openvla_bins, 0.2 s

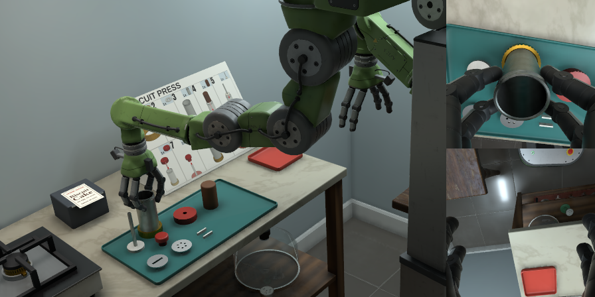R 387 -89 1704, 11 89 45, -78 35 -51, 126, tips 18 -74 147, 18 74 147, -18 74 147, -18 -74 147. L -204 138 1652, 11 89 45, 61 -41 67, 39, tips 21 28 145, 18 -27 146, -18 -24 145, -18 26 145. Base. Camera 947, -10 -89 -45

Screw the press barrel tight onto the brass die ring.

129 128 127 128 128 128 255 128 128 128 128 128 128 128 128 128 128 128 128 128 128 127 128 124 126 82 128 130 128 128 126 128 128 126 128 128 130 129 128 128 128
